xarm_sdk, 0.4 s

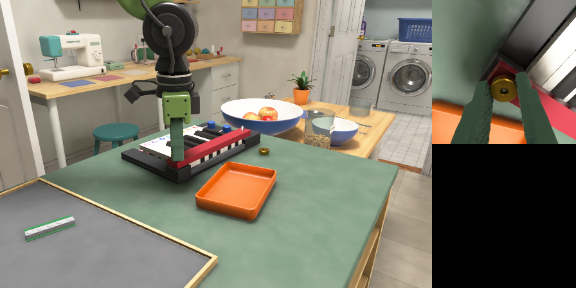R 794 31 889, 0 0 -100, -24 97 0, 26. Camera 910 -559 1158, -6 93 -37, 100 7 1
arm.set_servo_cartesian([794.0, 31.0, 888.7, -180.0, 0.2, -166.2])
arm.set_gripper_position(210)

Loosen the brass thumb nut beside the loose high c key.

arm.set_servo_cartesian([795.1, 31.0, 888.6, -180.0, 0.2, -162.1])
arm.set_gripper_position(119)
